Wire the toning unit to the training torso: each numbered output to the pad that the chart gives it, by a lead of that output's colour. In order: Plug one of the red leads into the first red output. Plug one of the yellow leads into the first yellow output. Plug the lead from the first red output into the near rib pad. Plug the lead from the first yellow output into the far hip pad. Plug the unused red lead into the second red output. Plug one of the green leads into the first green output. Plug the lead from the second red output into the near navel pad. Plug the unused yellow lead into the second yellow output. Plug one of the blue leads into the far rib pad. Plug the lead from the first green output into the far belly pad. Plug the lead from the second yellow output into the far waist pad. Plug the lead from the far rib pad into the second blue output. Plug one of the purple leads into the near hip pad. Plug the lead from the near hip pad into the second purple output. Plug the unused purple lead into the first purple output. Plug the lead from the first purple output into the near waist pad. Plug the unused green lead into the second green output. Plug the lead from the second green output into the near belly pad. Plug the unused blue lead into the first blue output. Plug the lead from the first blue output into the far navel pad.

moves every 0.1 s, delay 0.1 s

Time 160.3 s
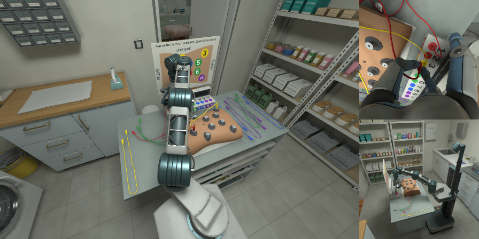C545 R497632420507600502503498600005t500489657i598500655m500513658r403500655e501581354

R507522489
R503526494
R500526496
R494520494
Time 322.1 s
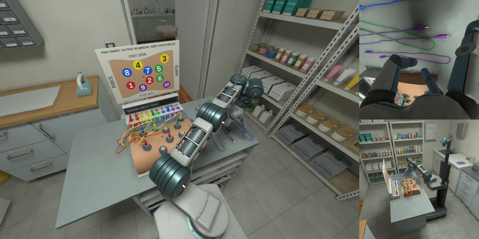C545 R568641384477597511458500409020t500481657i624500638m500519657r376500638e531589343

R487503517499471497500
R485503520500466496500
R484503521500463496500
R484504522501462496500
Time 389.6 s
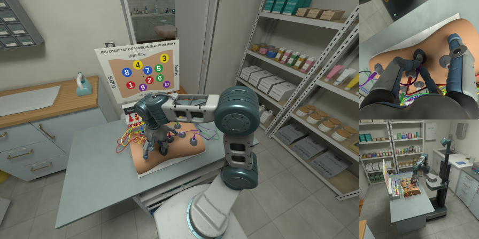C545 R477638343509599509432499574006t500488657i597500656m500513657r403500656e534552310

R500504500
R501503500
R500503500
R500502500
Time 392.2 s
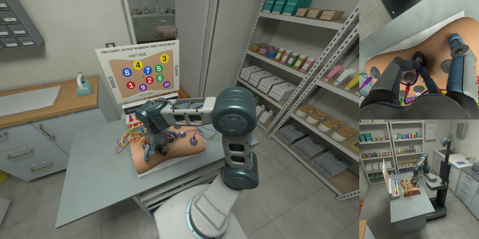C545 R477643344508599510433498574003t500490655i597500655m500512656r402500656e533553311

R502506502
R502502502
R502500502
R502499501
R502499501
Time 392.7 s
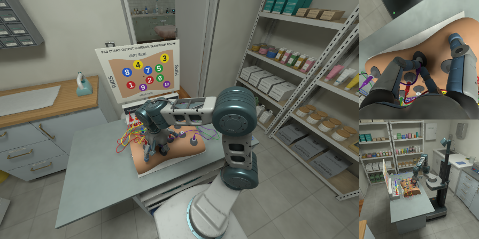C545 R477642343508599510432498574003t500490655i597500655m500512657r402500656e534553310

hold
hold
R500500500500500500500
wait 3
Rt500519488i501500500m500468477r499500499
Rt500511494i509500496m500480487r490500495
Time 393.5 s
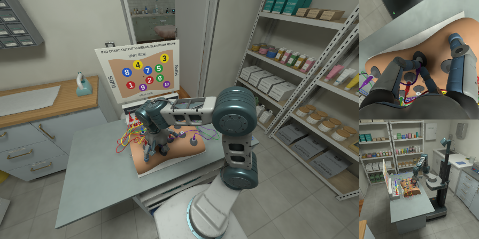C545 R477642343508599510432498573003t500490655i597500655m500512657r402500656e533553310

Rt500498500i520500488m500497497r482500489
Rt500492502i519500488m500506501r478500485
Rt500491502i514500490m500507501
Ri510500492m500507501r490500492
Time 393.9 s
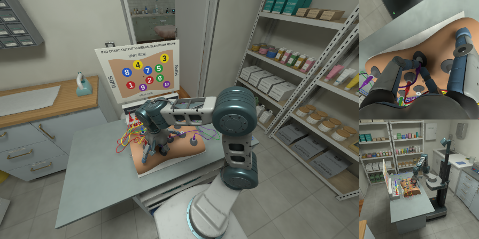C545 R477642343508599510432499574012t500484657i616500645m500516657r383500644e533553310

Rt500498500i507500494m500503500r495500496
hold
R501493500499500500500m500499500
R501478501498500502500
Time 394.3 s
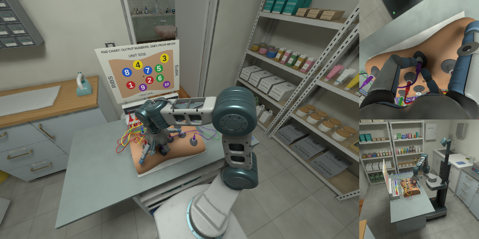C545 R477642343509599510432499574020t500480657i623500639m500520657r376500638e534553310

R502463503496502504500
R505454506493505506500
R510457513493512506500
R519473524496524504500
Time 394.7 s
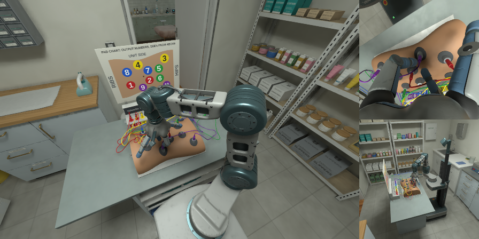C545 R479626345502600502436499577019t500481657i624500638m500519657r376500638e541551310

R526488532498534501500
R529496536499538500500
R529498536500538500500
R528500535501538500500
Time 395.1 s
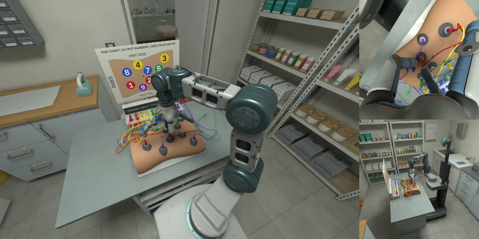C545 R489621358500600499481501598019t500481657i624500638m500519657r376500638e544551312

R528500535501538500500
R528501536500538500500
R528501536500538500500e502508515
R528502535500538499500
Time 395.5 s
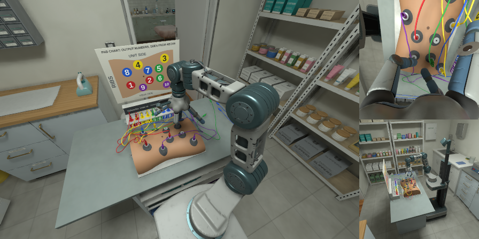C545 R501621374499600499537501593019t500481657i624500638m500519657r376500638e546553318

R528503534501538499500
R527503535501537500500
R527505535501537500500
R528507535500538500500
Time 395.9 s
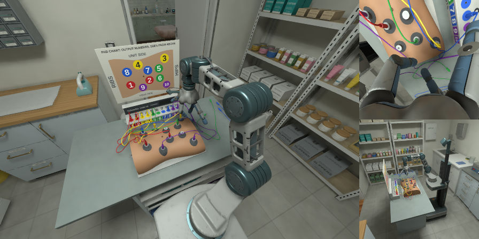C545 R514622389500600500581501559019t500481657i624500638m500519657r376500638e546556326

R528510535500538500500
R528512535501537500500
R528513535501537499500
R528513535501538499500e502516527
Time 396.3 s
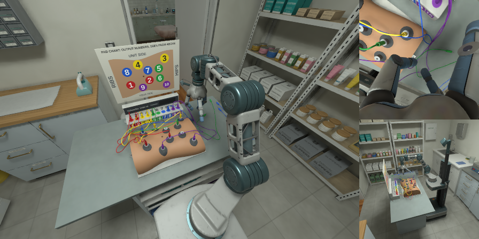C545 R526626404499600499600501506019t500481657i624500638m500519657r376500638e547560337

R527514535501538500500
R528513535501538500500
R526517533501535500500
R522528529500531500500
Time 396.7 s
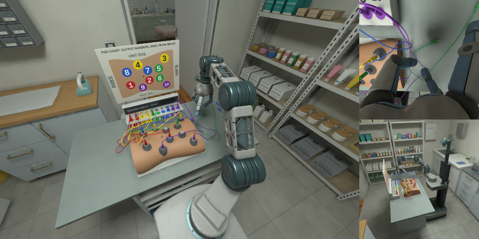C545 R538632419500600500587500451019t500481657i624500638m500519657r376500638e549568349

R517535521501523500500
R508536511501511499500
R501528503
R499515499
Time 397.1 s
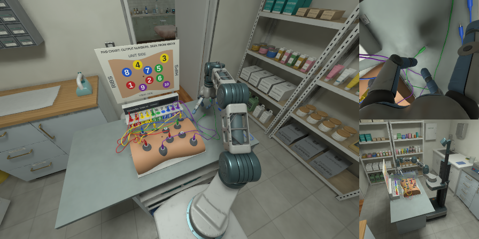C545 R544646426500600499571500429019t500481657i624500638m500519657r376500638e550573355

R500504499501500500500
hold
hold
R502515505e502510505
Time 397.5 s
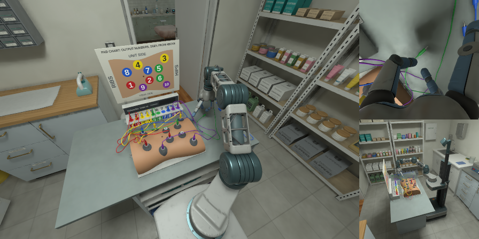C545 R544648426500600500571500429019t500481657i624500638m500519657r376500638e550573355

R506530509
R507535509
R505530507
R503524504
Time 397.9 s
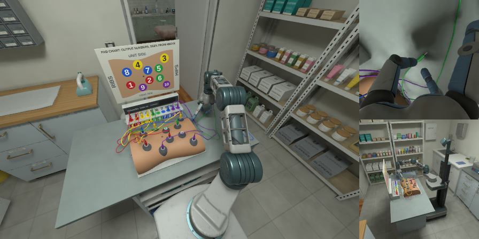C545 R546660429500600500571500429019t500481657i624500638m500519657r376500638e551580359

R501520502
R500512500
hold
hold
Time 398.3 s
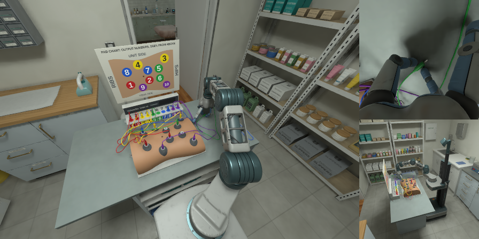C545 R547666430500600500571500429019t500481657i624500638m500519657r376500638e551582361

hold
Rt500504500m500496500
hold
Rt500504500m500496500
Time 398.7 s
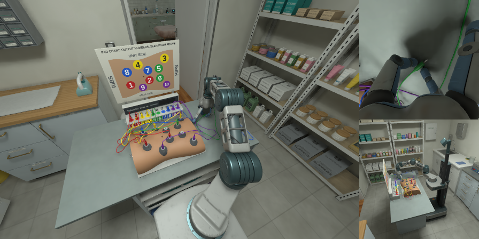C545 R547666430500600500571500429014t500483657i624500638m500516657r376500638e551582361

Rt500504500m500496500
Rt500504500m500496500
Rt500504500m500496500
Rt500501500m500499500
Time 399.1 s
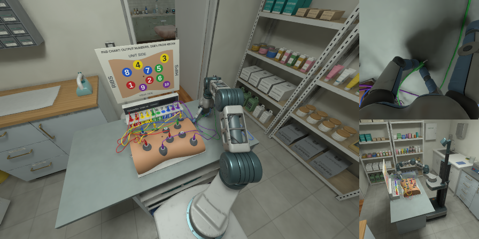C545 R547666430500600501571500429007t500487658i624500638m500513658r376500638e551581361

R500502500t500503499i496500503m500495498r502500502
Rt500503498i494500505r504500504
Ri494500505r505500504
Rr504500504
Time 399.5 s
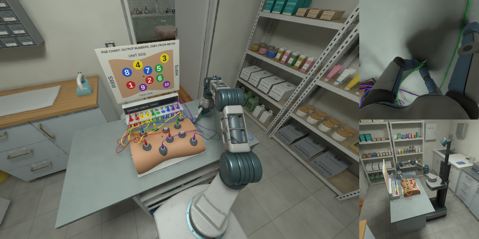C545 R547666430500600500571500429006t500487657i619500642m500513657r379500641e551582361

Rt500503499i496500504m500495498r504500503
Ri495500504r505500504
R500500500
R500496500
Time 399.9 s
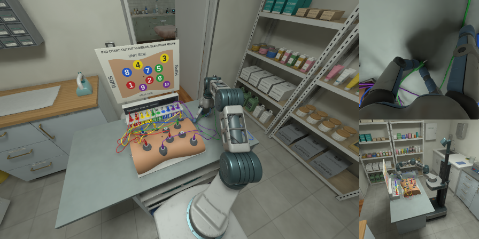C545 R547666430500600500571500429006t500487657i614500647m500513657r385500645e551582361

R500488500i498500501r502500502
R500477500
R500465500r501500500
R500454500r497500498e500490495
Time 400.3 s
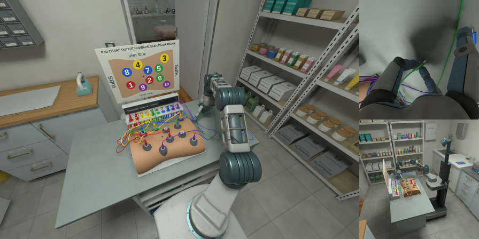C545 R547657430500600501571500429006t500487658i612500648m500513658r386500647e551578359

R503451498499501500500
R511456495499502501500
R522474491498504502500
R537498485497506503500
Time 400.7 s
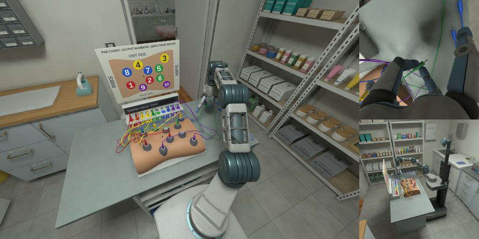C545 R551640428499600500569501427006t500487658i612500648m500513658r384500645e554574356

R546514482497508503500
R549518481497509504500
R548518480497509504500
R548519480498508503500
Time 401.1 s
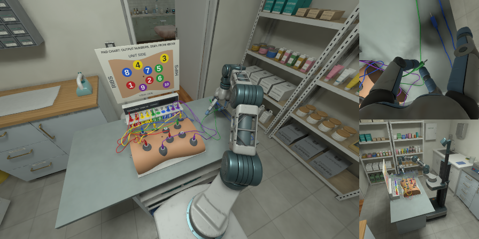C545 R571647420493600496559500419006t500487658i612500648m500513658r384500645e566573352

R548518480498508502500e529506489
R547517480499508501500e528507487
R547518480500509500500
R547518480500509500500
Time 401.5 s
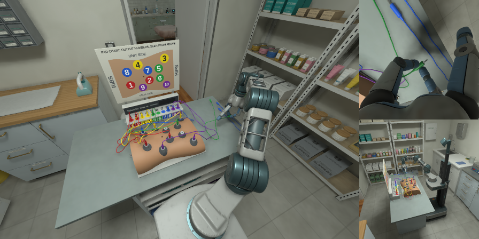C545 R592654411491599495548500412006t500487658i612500648m500513658r383500645e578575347

R545519481500508500500
R541520484500507500500
R532519490500505499500
R521518498
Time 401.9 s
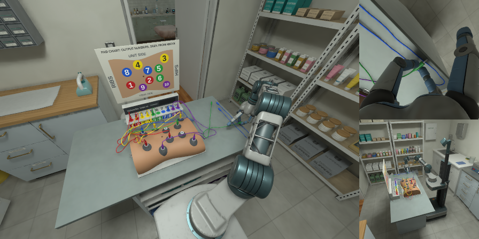C545 R609663405490599496539500408006t500487658i612500648m500513658r383500645e587579344

R512513503
R507507504
R505503503
R504502502
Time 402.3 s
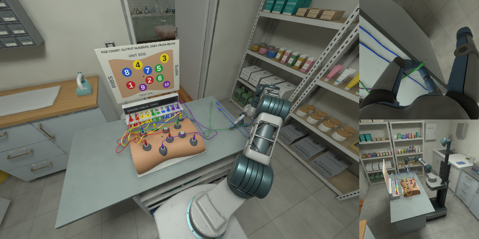C545 R613666406490599496539500408006t500487657i612500648m500513657r383500645e589582346

R503503501
R502504501
R501503500
R499504500
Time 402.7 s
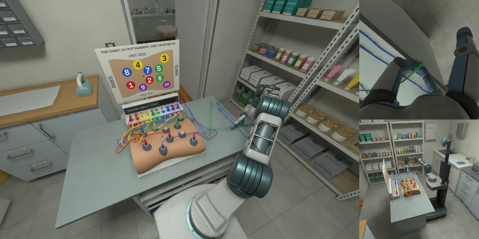C545 R614667406491599496539500408006t500487657i612500648m500513657r383500645e589583347

R499505500
R499506500
R499506500
R498506499
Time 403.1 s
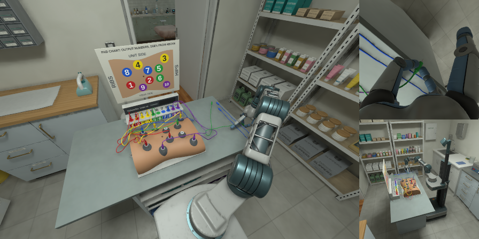C545 R614669406491599496539500408006t500487658i612500648m500513658r383500645e589584347

R496504498e501502497
R492503497
R491502496
hold
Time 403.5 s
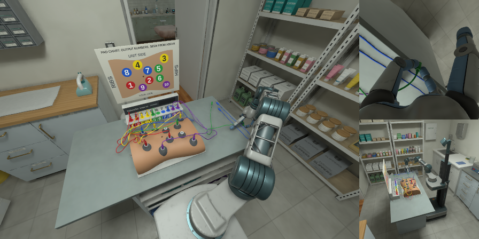C545 R613670406491600497538500408007t500486658i612500648m500513658r383500645e589584346

hold
R493500498t500506497m500492496r499500499
R494500499t500512494i499500501m500484491
R499496501t500519489i496500503m500474483r502500501
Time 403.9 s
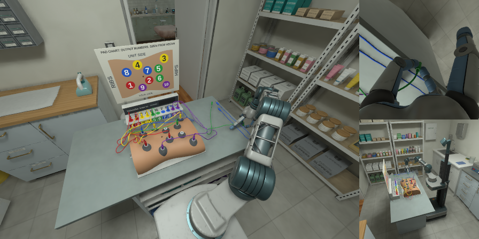C545 R613670406491600497538500408007t500487658i612500648m500513657r383500644e589584346

R504490504t500521487i493500504m500471480r504500503
R503475504500498500500i493500504r506500505
R496462501501497499500t500514492i493500504m500478487r507500505
R477455498502492497500t500511494i493500504m500482489r507500505
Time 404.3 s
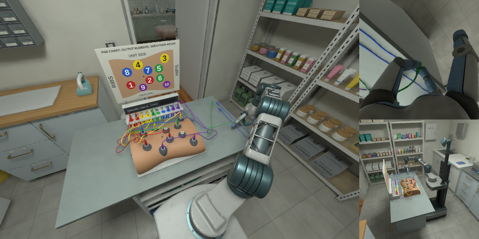C545 R614661407491600497541500409005t500488657i604500652m500513657r389500649e588581346

R459454496502487496500t500509496i493500504m500486493r504500502e473467481
R450455497502483495500t500510495m500484491r502500501e468469480
R451457497502481496500t500512493m500481489e470474481
R453465500502474497500t500514492i499500500m500478487r504500502
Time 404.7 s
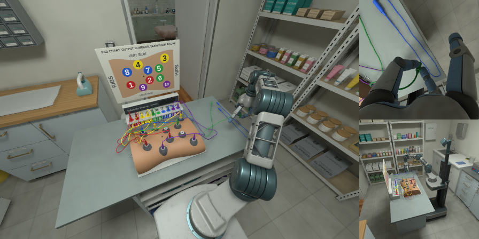C545 R595641406499600500561501421006t500488657i598500656m500513658r393500651e576568337

R455474503501468499500t500516491m500476485r505500503
R457479505499464500500t500517490m500473482
R459482506499462500500t500519489m500470480r504500502
R460483506500462500500r502500501
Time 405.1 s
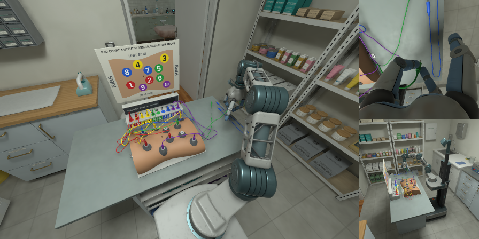C545 R577631407500600500592500462005t500489657i597500656m500513657r398500654e567563336

R459483505500462500500
R459483506500462500500r502500501e485501505
R457485506499461500500e484503507
R453491505499461500500e483506509
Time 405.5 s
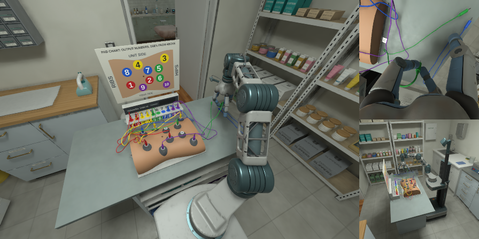C545 R559624410500600500598500518005t500489657i597500656m500513658r400500655e560563338

R445497506500462500500e481508510
R441500506500462500500e478509512
R441500505500462500500e476505513
R441501505500462500500e475502515
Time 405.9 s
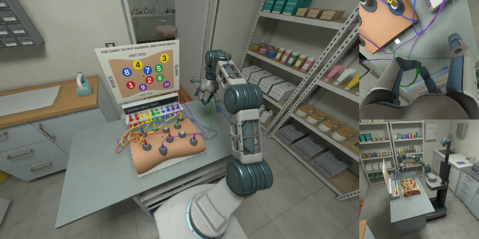C545 R534623412500600500572500569005t500489657i597500656m500513658r400500655e550567343

R441502505500462500500
R441502505500462500500
R441502505500462501500
R441502506500462501500
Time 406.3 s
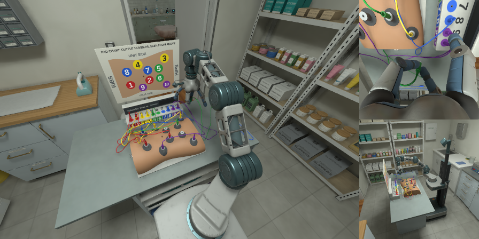C545 R509623415500600500523500597005t500489657i597500656m500513658r401500655e537567350

R441503506500463500500
R441504505500463500500
R441505505500462500500
R440505505500462500500
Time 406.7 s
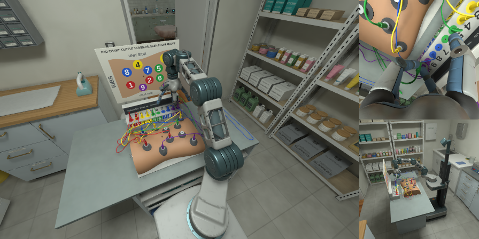C545 R484625417500600499467501595005t500489657i597500656m500513658r401500655e519568356

R442506505501463500500
R453511504501470500500
R468516504500479500500
R484524504500489500500
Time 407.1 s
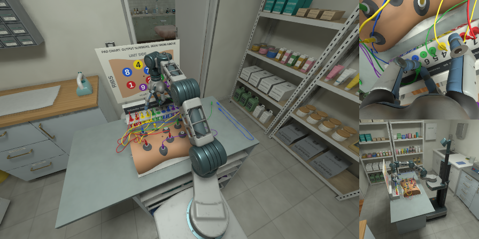C545 R464630419500600499430501571005t500489657i597500656m500513658r401500655e503573361

R492528501501496499500
R497525499503500494500
R496518498504500489500t500516490m500474483r501500500
R494510497503500491500t500514492i499500500m500477486
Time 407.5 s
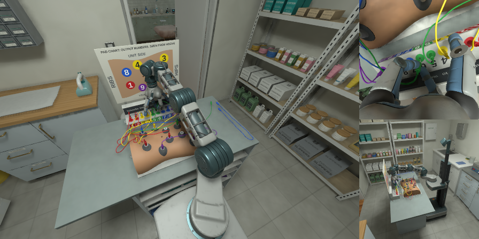C545 R461640419509600503427505568005t500489657i597500656m500513658r401500655e500591366

Rt500516491m500474484r501500500
Rt500511494m500482489r502500501
Rt500508496m500486492
hold
